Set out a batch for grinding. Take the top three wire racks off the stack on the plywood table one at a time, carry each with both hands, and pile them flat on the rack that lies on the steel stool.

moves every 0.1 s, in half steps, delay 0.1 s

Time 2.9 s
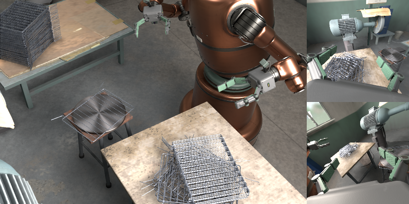C545 R504745612495517402403521508138e554782733 L576730492411528463472531591138e679758575

hold
R500506500e495500509 L500506500
R498522499e488504522 L498520499e500506506
R498542499501500498500e483514533 L496540499501500498500e498516514
R498560499e486524536 L496558499e492526521
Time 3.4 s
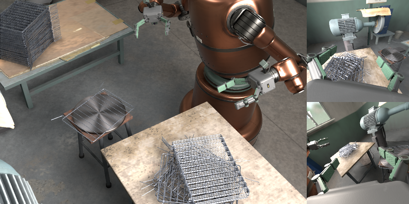C545 R504747612495517402403522508138e553782734 L576732492411528463472531591138e678759575

R500564500e489530532 L498564499e484536527
R500558500e488534528 L500558500e482538526
R500552500e485534523 L502552501e483538524
R502544501e481534524 L502544501e484534520
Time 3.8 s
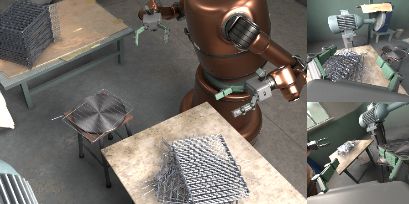C545 R504758612495517402403522509138e551787740 L575743492412529463473531591138e676764580

R504530501499500502500e473528524 L504532501499500502500e489528518
R504512501e476514518
hold
L502498501
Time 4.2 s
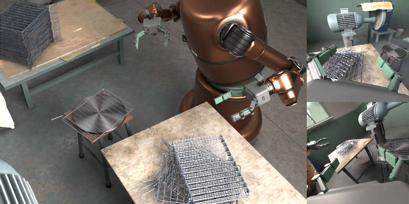C545 R504762612495517402403522509138e547792744 L576748492411528463472531591138e674769583

hold
hold
hold
R501500490502498501492 L502502494501500498492
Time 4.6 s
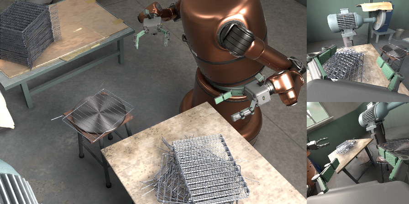C545 R504762612495517402403521509138e546792744 L576747492411528463472531591138e674769583

R503500476504498501483 L503502490503500497483
R507498452505496504500 L507504481504500493500
R511498430507494504478 L509504474507498491480
R515498407511492505500 L512506464508498486500
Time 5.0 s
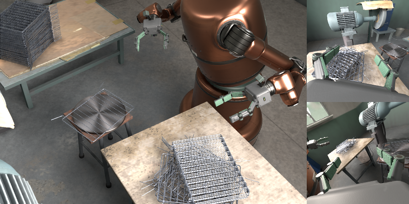C545 R505762607496519402402520508124e542792742 L577748490412531464473531591121e676768581

R516500388515490506485 L515508454511498484488
R518498374517490507500 L517510447514498479500
R520498367519490507486 L521514439515496477486
R521498365519490507500 L522514434515496475500
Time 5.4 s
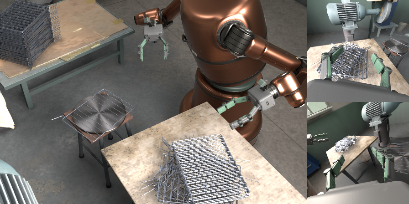C545 R508762588501526403401516504104e522795725 L579749482416542465475527593104e682759571

R521498365519488507487 L524516430516496473486
R521498365519488507500 L524516428518496474500
R523498363519488507487 L524516428518496472487
R523500363519490507500 L524516430518494474500
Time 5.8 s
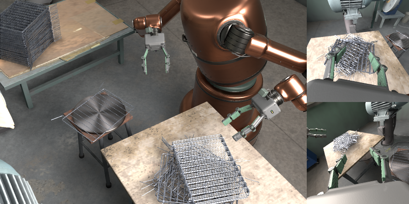C545 R511762565506536407401512498087e504794697 L583752470425558469477521595086e687744555

R523500363519490507486 L524518430516496473487e491432411
R521502365519490507500 L522520429516496473500e483450410
R521502365519488507487 L522520429516496473487e474472408
R521502365516488509500 L522520429518494472500e468468406
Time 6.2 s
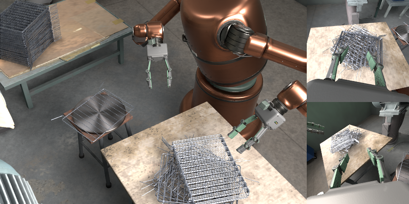C545 R515762541510547412401508493070e495786670 L587756458435572475478514596070e687731539

R523502365516488509487 L521522431518496472487e465470409
R523504365516490509500 L519526431516496471500e463460415
R521506365517490507486 L516528434516496473486e462458421
R521508365517490507500 L515530440513496475500e458472426
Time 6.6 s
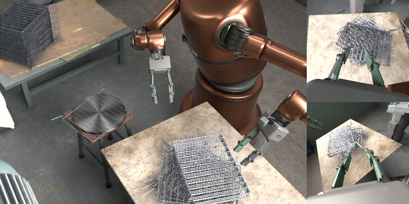C545 R518763518513556418401504487053e493775646 L591760446449584482478507597053e681726523

R521510365517490507487 L510528449513496477486e456488432
R522512367517490507500 L507530458512496480500e463496446
R521514371514490508500 L503528468511496484500
R519516385512490508500e548406401 L500524477508498488500
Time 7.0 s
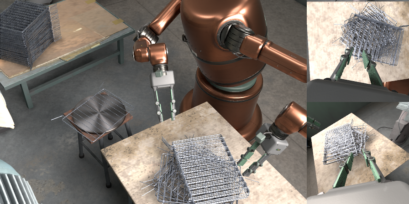C545 R522765495516565426402502481038e498760624 L592765437460591488476502597037e674723511

R518518403511492505500e546410417 L499520487505500491500
R514518427509494505500e537422440 L498514493502500492500
R508518448e528442458 L499510498
R505512468501498502500 L498506499501498496500
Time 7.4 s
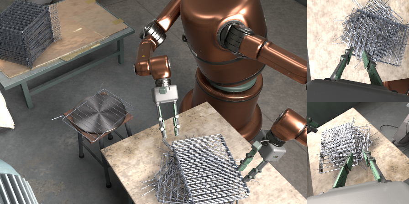C545 R525768478517571432403501476038e506744609 L592769434466593491476500597037e670721507

R501510482
R502504492500500500500 L499502502
R501502496500500500500
R501500498
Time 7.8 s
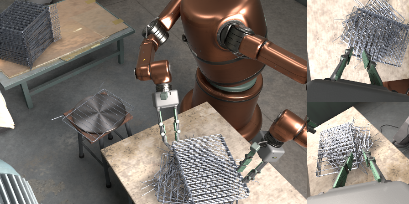C545 R526770475517572433403500475038e509739605 L592769434467594491475500597037e669720506

L500498500
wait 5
L499498502
R501498502
hold
hold
